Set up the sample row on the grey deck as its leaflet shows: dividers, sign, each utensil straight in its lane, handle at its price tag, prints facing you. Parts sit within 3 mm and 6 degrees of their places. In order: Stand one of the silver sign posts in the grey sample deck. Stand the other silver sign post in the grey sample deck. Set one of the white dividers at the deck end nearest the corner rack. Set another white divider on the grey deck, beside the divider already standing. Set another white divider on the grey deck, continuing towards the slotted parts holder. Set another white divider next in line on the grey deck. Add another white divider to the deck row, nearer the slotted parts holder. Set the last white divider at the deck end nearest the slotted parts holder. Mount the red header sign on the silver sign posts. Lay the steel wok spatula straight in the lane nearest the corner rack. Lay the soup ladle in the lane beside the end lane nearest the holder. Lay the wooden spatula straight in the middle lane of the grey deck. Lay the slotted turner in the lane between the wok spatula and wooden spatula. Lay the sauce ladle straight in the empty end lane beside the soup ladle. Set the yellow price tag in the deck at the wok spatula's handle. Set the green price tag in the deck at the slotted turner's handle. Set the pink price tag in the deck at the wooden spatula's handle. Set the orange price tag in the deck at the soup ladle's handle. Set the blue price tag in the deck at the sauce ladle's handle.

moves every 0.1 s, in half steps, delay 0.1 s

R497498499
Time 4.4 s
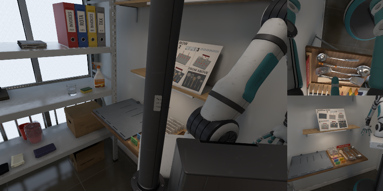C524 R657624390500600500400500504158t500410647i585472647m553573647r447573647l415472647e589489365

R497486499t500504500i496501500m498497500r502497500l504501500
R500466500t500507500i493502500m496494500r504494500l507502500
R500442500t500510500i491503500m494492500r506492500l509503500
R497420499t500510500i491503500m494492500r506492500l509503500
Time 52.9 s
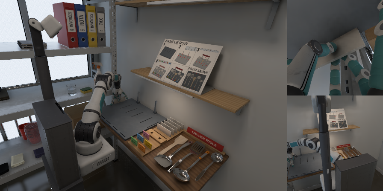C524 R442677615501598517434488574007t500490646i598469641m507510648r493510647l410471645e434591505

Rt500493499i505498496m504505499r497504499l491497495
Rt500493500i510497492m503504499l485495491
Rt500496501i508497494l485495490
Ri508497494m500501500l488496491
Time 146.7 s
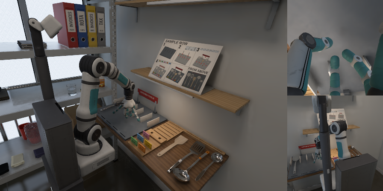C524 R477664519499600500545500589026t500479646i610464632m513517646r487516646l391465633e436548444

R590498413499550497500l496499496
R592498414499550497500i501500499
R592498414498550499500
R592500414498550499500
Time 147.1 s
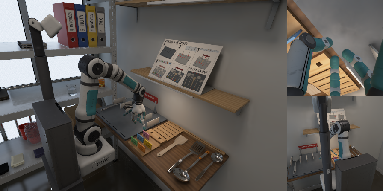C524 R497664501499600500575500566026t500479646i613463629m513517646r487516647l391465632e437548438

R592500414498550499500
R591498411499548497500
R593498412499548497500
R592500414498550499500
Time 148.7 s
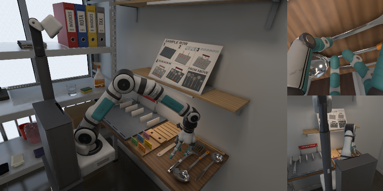C524 R568669433498600498580501439026t500479646i613463629m513517646r487516647l391465632e476561431

R553506445498530499500
R538504461498522499500
R518500480498512499500
hold
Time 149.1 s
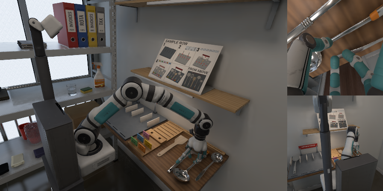C524 R579671422497600498566501425026t500479646i613463629m513517646r487517647l391465632e486569427

R497498501
hold
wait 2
R497498501
R496498503
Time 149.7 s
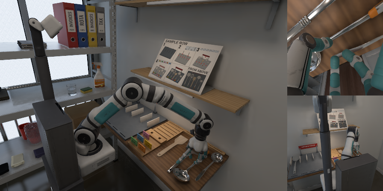C524 R579671422497600498565500424026t500479646i613463629m513517646r487516647l391465632e487569427

hold
hold
hold
R497514498
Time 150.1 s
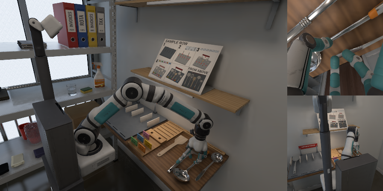C524 R579671423497600498565500424026t500479646i613463629m513517646r487516647l391465632e486569427

R497530498
R497540501
R499540502
R498538499
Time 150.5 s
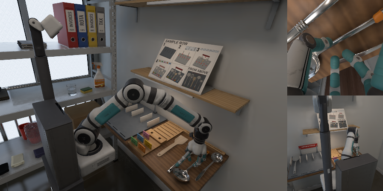C524 R579679423497600498565500424026t500479646i613463629m513517646r487516647l391465632e489571427

R498532499
R497516498
hold
R497498501
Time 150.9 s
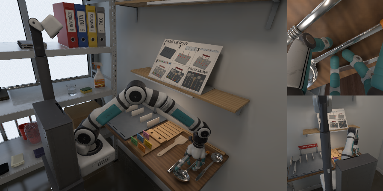C524 R579683422497600498565500424026t500479646i613463629m513517646r487516647l391465632e491573426

Rt500501500m499499500r501499500
Rt500505500m497496500r503496500
R498498499
Rt500505500m497496500r503496500
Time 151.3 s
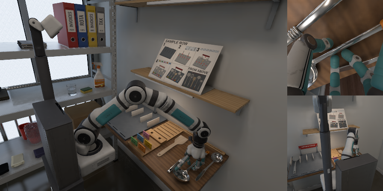C524 R579683423497600498565500424021t500482647i613463629m511515647r489515647l391465632e490573427

Rt500505500m497496500r503496500
Rt500505500m497496500r503496500
Rt500505500m497496500r504496500
Rt500501499m499499499r501499499
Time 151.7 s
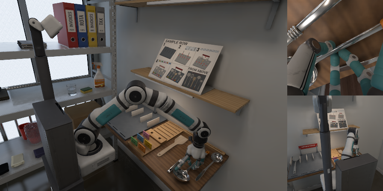C524 R579683423497600498565500424011t500487647i613463629m508511647r492511648l391465632e491573426

Rt500504497i499500501m498497497r502496497l497499497
Rt500507495i495501504m496494496r503494495l500499500
Rt500509495i494502505m496493496r504492495l503501503
Ri494502505r504493496l506502504
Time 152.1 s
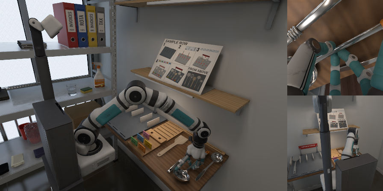C524 R579684423497600498565500424009t500488646i609465633m507510646r493510646l392465633e491573426

Ri494502505l506502505
Ri494502505l506502505
Ri494502504r503493496l506502504
R498494499i494502504l503501502
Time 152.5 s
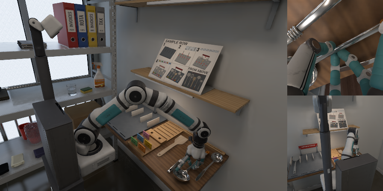C524 R579684423497600498565500424009t500488646i602467638m507510646r493510646l400467640e491573426

R498480499i494502504l502501501
R497464501i493502504l504501502
R497448501
R496436503500498500500t500509495l504501502
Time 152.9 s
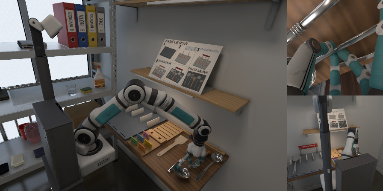C524 R579677423497600498565500424009t500488646i594469643m507510646r493510646l404469642e488571427

R489436512500490500500i496501502l504501502
R480446528500480500500m498494496l504501502
R464468549500464500500i497501501l504501502
R450484569500450500500
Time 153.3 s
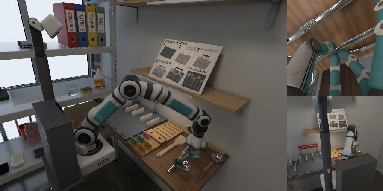C524 R576667427498600497573500432009t500488646i591470644m507510646r493510646l408470644e484567428

R443492578500442500500
R442492580500440500500
R443494578500442500500
R441494577500442500500m498494497r502493496l501501500
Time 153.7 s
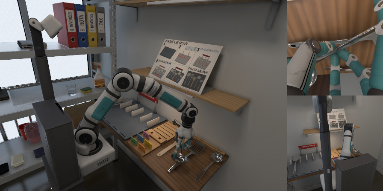C524 R564666444500600496595499469009t500488646i589471645m507510646r493510646l410470645e474560433

R441494577502442501500
R443494574502442501500
R445496566500440500500
R448496560500440500500
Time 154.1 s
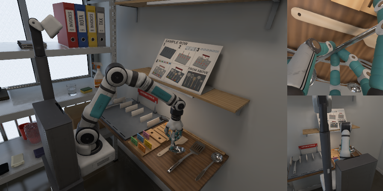C524 R552665460501600496599499513009t500488646i589471645m508510646r493510646l411471645e465556438

R449496559502442501500
R447496558501442503500
R447498558501440503500
R448498556502440501500
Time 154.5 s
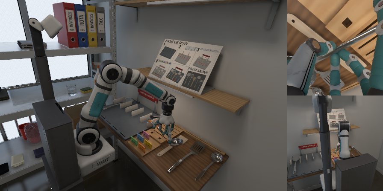C524 R539665475502600497580500560009t500488646i589471645m508510646r493510646l411471645e457552441

R448498556500442500500
R448498556500442500500r501493497
R448498556502442501500
R448496556502442501500
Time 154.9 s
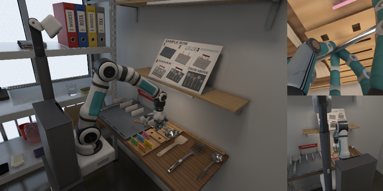C524 R528665488504600498546500589009t500488646i589471645m507510646r492510646l411471645e451551443

R448498556502440501500
R450498557502440501500
R451498560502444501500
R452498562500446500500t500510495m499494498
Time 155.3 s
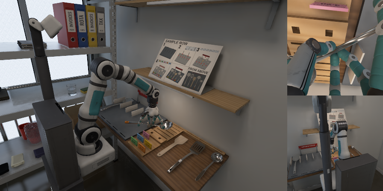C524 R519665499504600500508500600009t500488646i589471645m507510646r492510646l411471645e448551444

R450498566500452500500
R449498570502460501500
R450500573502464501500
R452500574502464501500
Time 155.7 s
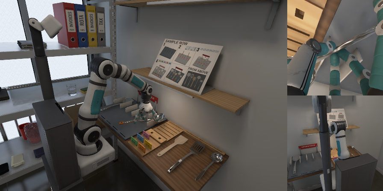C524 R508665515504600501474500597009t500488647i589471645m508510647r492510646l411471645e447551448

R454500575502464501500
R455498573502464501500
R456500571500464500500
R459500566500468500500m499493496
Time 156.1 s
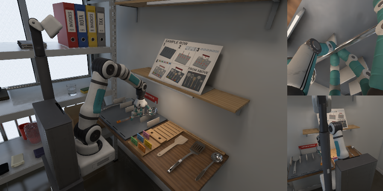C524 R498666531503600502449500586009t500488647i589471645m508510647r492510646l411471645e446553455

R466498552502474501500
R478498536502482501500
R489496517502490501500
R495498504
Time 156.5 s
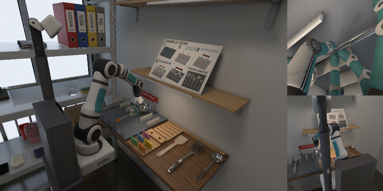C524 R491666542502600502434500575009t500488647i589471645m508510646r492510646l411471645e446555462

hold
hold
hold
hold
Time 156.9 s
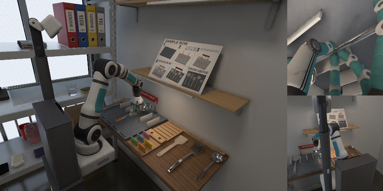C524 R491666543502600502434500575009t500488647i589471645m508510646r492510646l411471645e446555462

R501496494
hold
hold
R502498497
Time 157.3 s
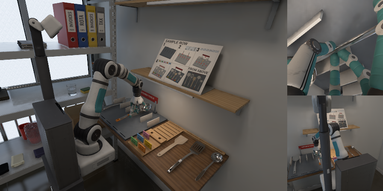C524 R491666542502600503434500575009t500488647i589471645m508510646r492510646l411471645e446555462

hold
hold
R509506505
R517518511500498500500t500510494m500493498
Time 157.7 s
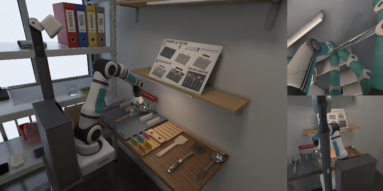C524 R492666542502600502434500575009t500488647i589471645m508510646r492510646l411471645e446555462

R517530511
R509538505
R503540499
R501536498
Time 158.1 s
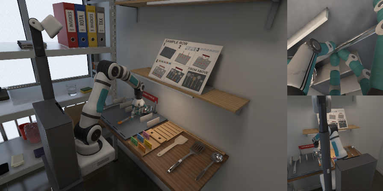C524 R495674545502600502434500575009t500488646i589471645m508510647r492510646l411471645e450558466

R499528497
R499520497t500508496m499495498r501495498
R500510496t500503498m500498499r500498499
Rt500499500m501500500r500500499
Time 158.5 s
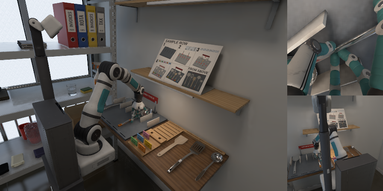C524 R495680545502600502434500575009t500488646i589471645m508510647r492510647l411471645e451560469

Rm501500500r499500500
Rt500499500m501501500r499501500
Rm501501500
Rt500497500m502503500r498503500
Rt500494500i508498496m503504500r497504500l492497496
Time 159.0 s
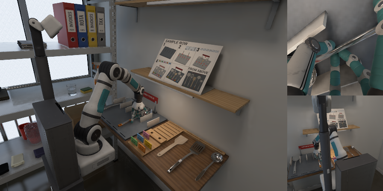C524 R495680545502600502434500575013t500486647i589471645m509512647r492512647l411471645e451560469

Rt500495500i513496493l487496493
Ri513496492l487495492
Ri513496491l488496491
Ri511497491l489496492
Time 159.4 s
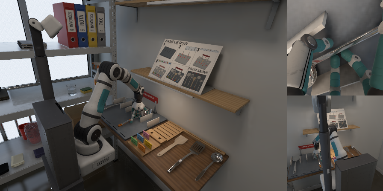C524 R495680544502600502434500575023t500481647i602467638m511515647r489515647l398467638e451560469

Ri508497493
Rl495498496
hold
R499494497i502500499l499500499
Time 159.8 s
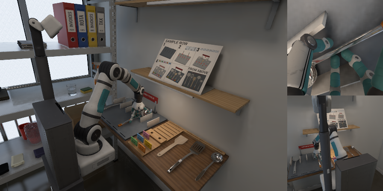C524 R495680545502600502434500575023t500481647i611464630m512516647r489516647l388464630e451560469

R495476493
R487456486
R481438480l498499498
R477432471l497499497
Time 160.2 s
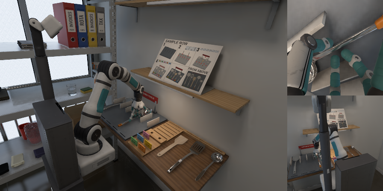C524 R494675543502600502434500575023t500481647i613463629m512516647r489516647l389464631e450558466

R474444449499498502500
R473462430496498503500l499500499
R478478433495500504500l499500498
R486486451
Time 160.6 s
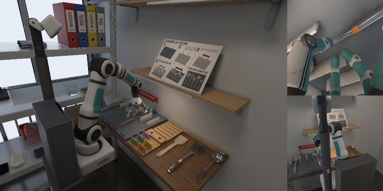C524 R488664533502600502433500574023t500481647i613464629m512516647r489516647l388464630e443552455

R493494476l497499497
R496496491497500501500l498499498
R499498497
Rl497499497
